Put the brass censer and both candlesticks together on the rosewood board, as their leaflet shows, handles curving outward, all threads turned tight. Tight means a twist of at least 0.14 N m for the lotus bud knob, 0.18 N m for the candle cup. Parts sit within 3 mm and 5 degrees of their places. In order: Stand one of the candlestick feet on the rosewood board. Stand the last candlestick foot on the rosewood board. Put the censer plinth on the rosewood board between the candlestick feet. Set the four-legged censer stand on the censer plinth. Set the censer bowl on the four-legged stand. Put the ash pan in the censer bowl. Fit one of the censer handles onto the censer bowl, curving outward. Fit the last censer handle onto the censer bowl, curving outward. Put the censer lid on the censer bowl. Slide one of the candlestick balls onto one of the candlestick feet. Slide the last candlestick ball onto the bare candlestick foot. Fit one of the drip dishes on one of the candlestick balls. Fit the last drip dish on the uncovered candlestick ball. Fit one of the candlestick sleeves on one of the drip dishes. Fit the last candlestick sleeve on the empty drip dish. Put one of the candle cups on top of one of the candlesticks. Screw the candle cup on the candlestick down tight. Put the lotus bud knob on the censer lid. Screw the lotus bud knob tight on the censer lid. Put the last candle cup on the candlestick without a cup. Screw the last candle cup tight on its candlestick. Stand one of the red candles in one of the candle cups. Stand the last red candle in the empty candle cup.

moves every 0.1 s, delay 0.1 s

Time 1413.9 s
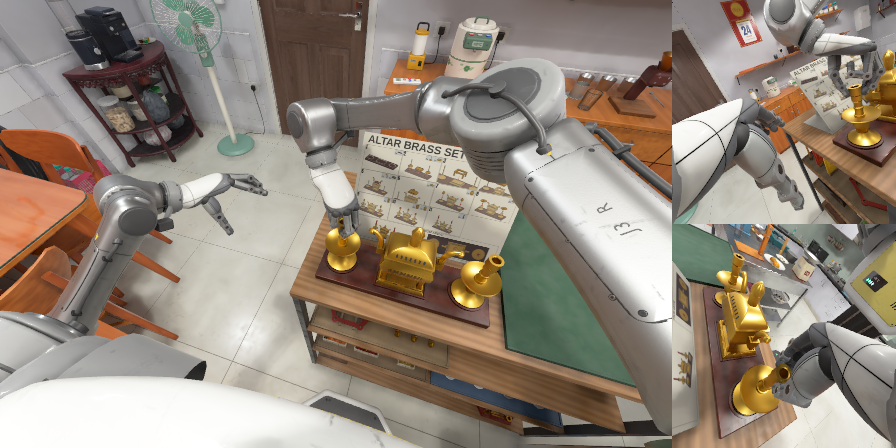C550 R507617347501600500535500406021t515531634i526569635m506567635r489545561e554539318 L449617358544589512445538426104t509510633i525388635m506387635r489387631e383621261

R502500499500557501500t500513497e549505499
R502500499500557501500t500514497
R502500498500557501500t500514496
R502500498500557502500t500514496
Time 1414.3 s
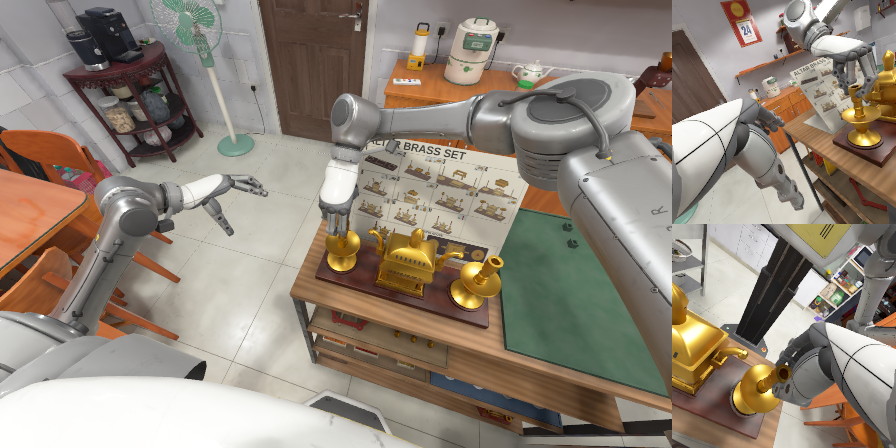C550 R507618348501600501455501411021t515531634i526569635m506567635r489547560e573541318 L449618358544589512445538426104t509510633i525388635m506387635r489387631e383621260

R502500498500557502500t500514496
R502500498500557502500t499514496
R501500498500557501500t499513496
R501499498501557501500t499513496
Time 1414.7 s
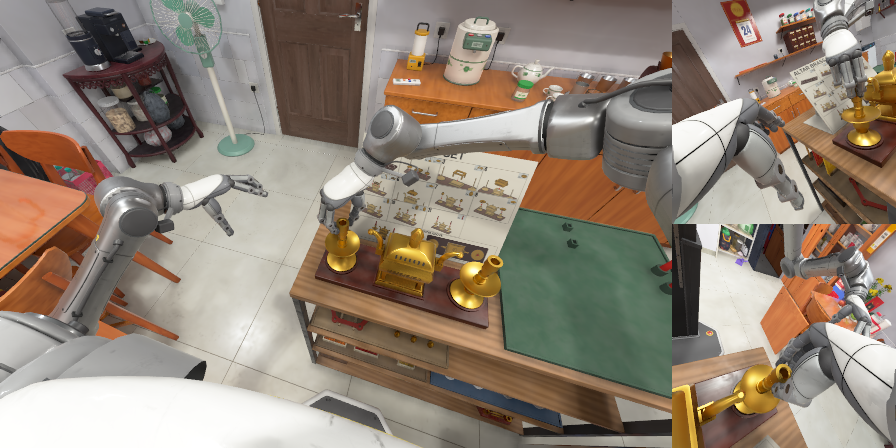C550 R507618348501600500404501474020t515531634i526569635m506567635r489547560e594536312 L448618358544589512445538426104t509510633i525388635m506387635r489387631e383621260

R500500497501557501500t499514497m501496499
R498499496500556502500t499514497
R498498496500556502500t499514497e422429490
R500499499501557500500t499514496e420449488
